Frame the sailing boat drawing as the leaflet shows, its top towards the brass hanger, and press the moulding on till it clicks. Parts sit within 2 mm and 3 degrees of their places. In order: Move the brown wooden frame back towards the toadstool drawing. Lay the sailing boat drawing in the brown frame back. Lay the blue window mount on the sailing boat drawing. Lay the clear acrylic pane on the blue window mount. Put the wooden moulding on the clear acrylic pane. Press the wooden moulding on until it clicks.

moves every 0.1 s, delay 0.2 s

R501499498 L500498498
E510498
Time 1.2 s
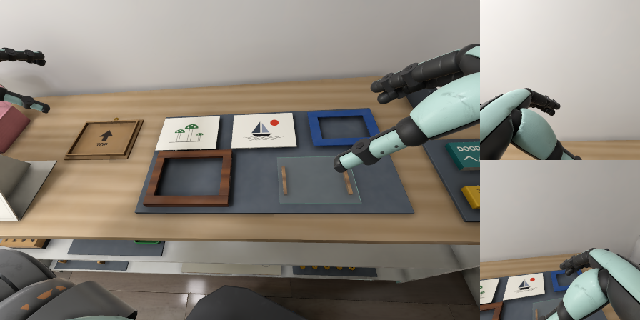C555 R523536283445575537557501582081t513490603i518589604m503590605e607509241 L414545323566561544532531410081t513510603i518411604m503411605e373580235 E526543

L501498499 E534492
R500498499 E568483
E600475
E620470
E624469
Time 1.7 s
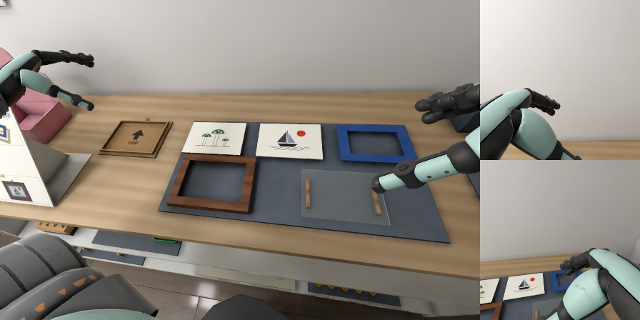C551 R532538277453575546571501571081t513490603i518589604m503590605e607511221 L432546335572561532516531406081t513510603i518411604m503411605e376581257 E536540

E611473
E582480
hold
hold
hold
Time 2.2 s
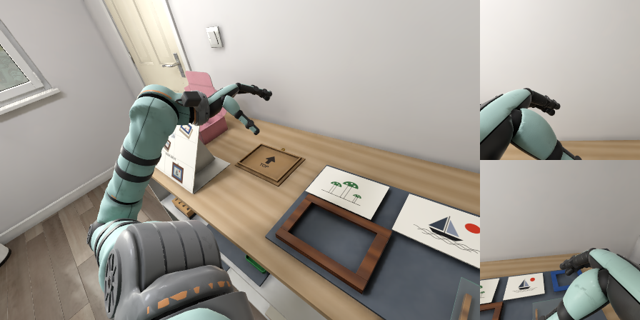C537 R552543251484575564597501523081t513490603i518589604m503590605e586516164 L499551353578561489464531412081t513510603i518411604m503411605e409586317 E567533

hold
hold
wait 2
B499502503
B497509513
B494520528
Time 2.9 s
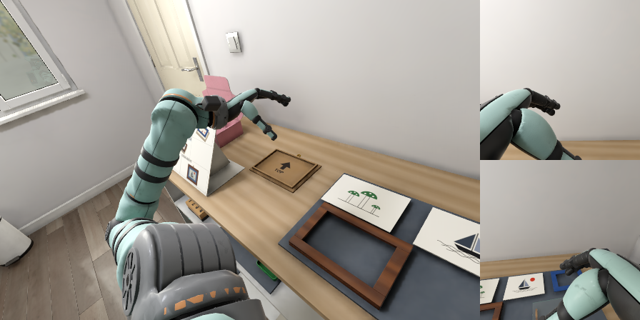C535 R554544247489575565599501515081t513490603i518589604m503590605e581516157 L508552353577561483457531415081t513510603i518411604m503411605e416587323 E572531

B490531543
B486540555
B484545564
B483547568
B483547567
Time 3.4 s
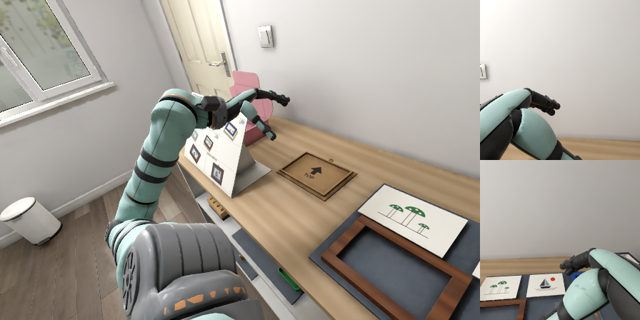C535 R553544247489575565599501515081t513490603i518589604m503590605e580516159 L507552353577561483457531415081t513510603i518411604m503411605e415587323 E572531

B484543561
B487536551
B491527538
B495515521
hold
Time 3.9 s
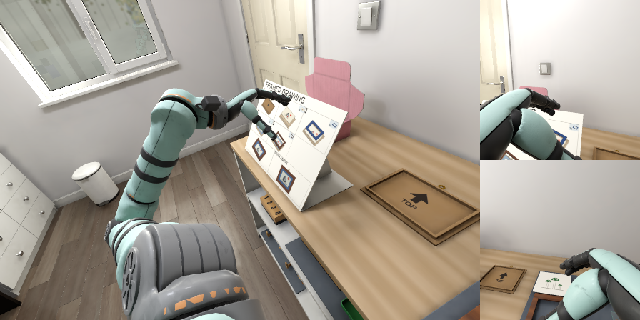C535 R554543246489575565599501515081t513490603i518589604m503590605e582516159 L508552352578561483457531415081t513510603i518411604m503411605e413587322 E572531

hold
hold
hold
L496500503
hold
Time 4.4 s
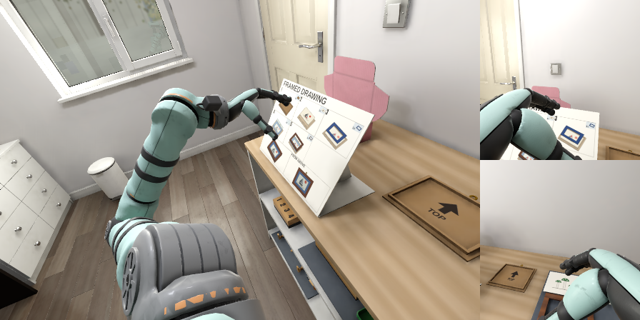C535 R554544246489575565599501515081t513490603i518589604m503590605e581517157 L508552352577561483457531415081t513510603i518411604m503411605e416587323 E572531

hold
hold
hold
hold
hold
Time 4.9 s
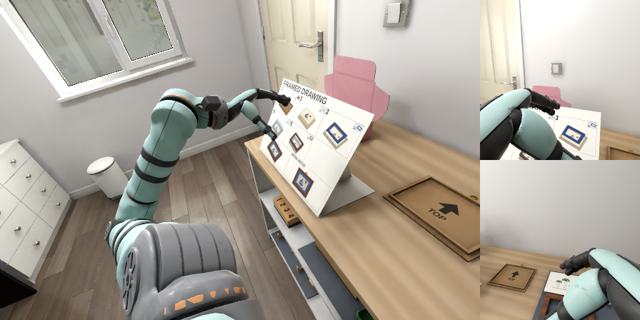C535 R554544247489575565599501515081t513490603i518589604m503590605e581517157 L508552353577561483457531415081t513510603i518411604m503411605e416587323 E572531

R499501499500501503500
R499505498500501509500e503508497
R498509497501502516500e504512493
R497511496501504522500e505515491
R496513496501506529500e504518491
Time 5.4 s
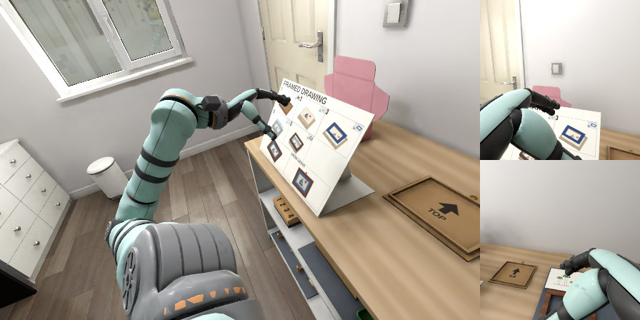C535 R553545247485574565599507514081t513490603i518589604m503590605e582518157 L508552353577561483457531415081t513510603i518411604m503411605e416587323 E572531

R494514497501508536500e506523488
R492512497502511543500e506527485
R492507497502514550500e504529481
R494502497502517556500e502532478
R500494498502521561500e499533477
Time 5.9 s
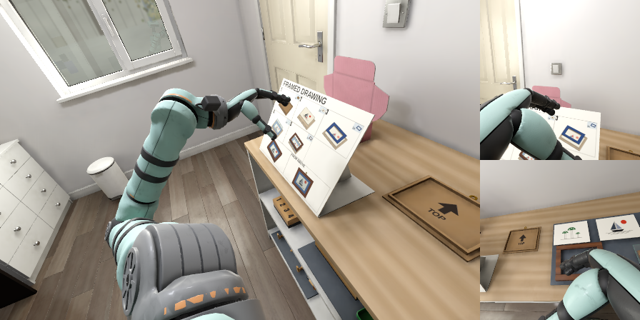C535 R550552246454553571578563503081t513490603i518589604m503590605e585529151 L508552353577561483457531415081t513510603i518411604m503411605e416587323 E572531

R508487499502525566500e496534474
R520482499502528571500e492534472
R535480498501530574500e490536473
R551483495500531577500e487533472
R566490490500532578500e483529471
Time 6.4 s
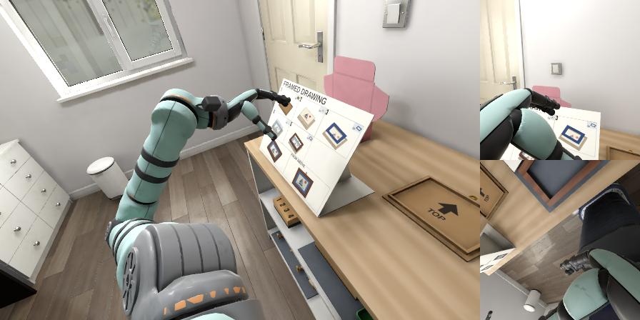C535 R551547247458498591482598494081t513490603i518589604m503590605e584546138 L508552353577561483457531415081t513510603i518411604m503411605e416587323 E572531

R578501483501534579500e480526471
R584514474502534578500e478523472
R585529465503533576500e478520475
R581542456504533572500
R572552449505533568500
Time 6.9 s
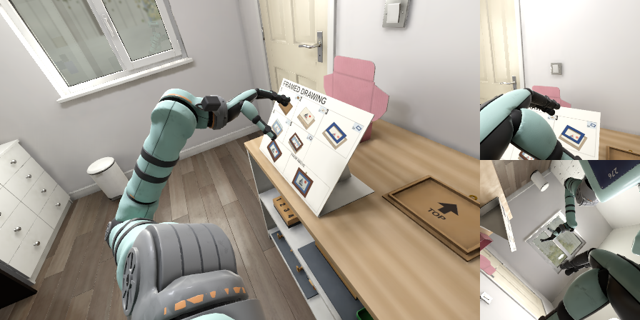C535 R588543242537495593407493537081t513490603i518589604m503590605e574560122 L508552353577561483457531415081t513510603i518411604m503411605e416587323 E572531

R559557446507532563500
R545559445507530556500
R532557446506528549500
R521552450506526543500e484503488
R512545456505523536500e487503491
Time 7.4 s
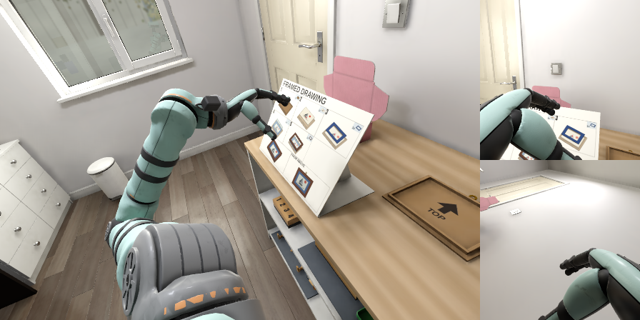C535 R627572215552556564509421561081t513490603i518589604m503590605e562565111 L508552353577561483457531415081t513510603i518411604m503411605e416587323 E572531

R506536464503518528500e490501493
R502526473502514520500e493500495
R501516482502510513500e496500497
R500506491501505506500e498500499
R499501497e500500500
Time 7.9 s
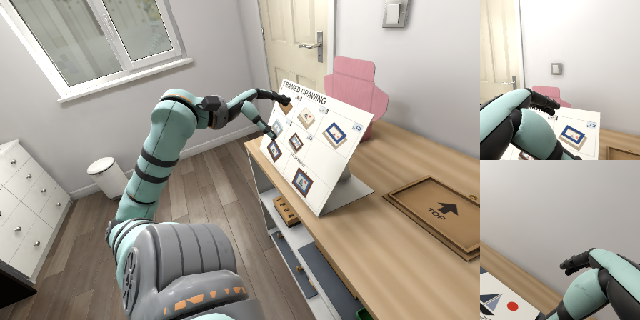C535 R635599190527580554580451533081t513490603i518589604m503590605e555565106 L508552353577561483457531415081t513510603i518411604m503411605e416587323 E572531

Re501501501
hold
hold
hold
hold
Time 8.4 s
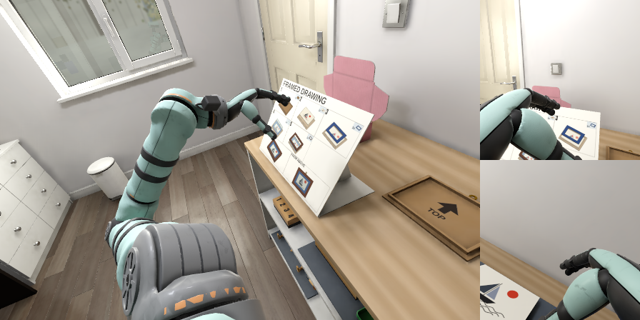C535 R636601188525581553584455529081t513490603i518589604m503590605e555565105 L508552353577561483457531415081t513510603i518411604m503411605e416587323 E572531

R498497500
hold
R498497500
hold
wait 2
Li499500500m500504500
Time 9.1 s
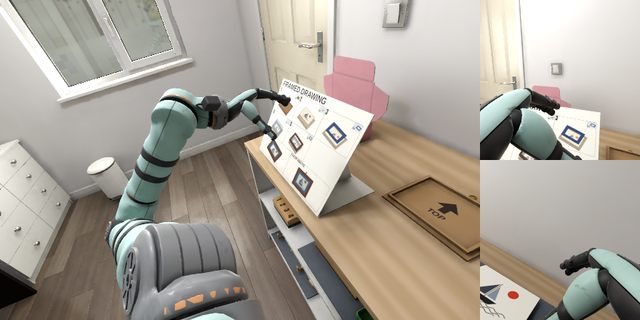C535 R635601188525581553584455529081t513490603i518589604m503590605e554565105 L508552353577561483457531415081t513510603i518411604m503411605e416587323 E572531

Li498500500m500524497
Li496500500m501545480
Li496500500m501545466
Lm501527462
Lm500510479
Lm501502493
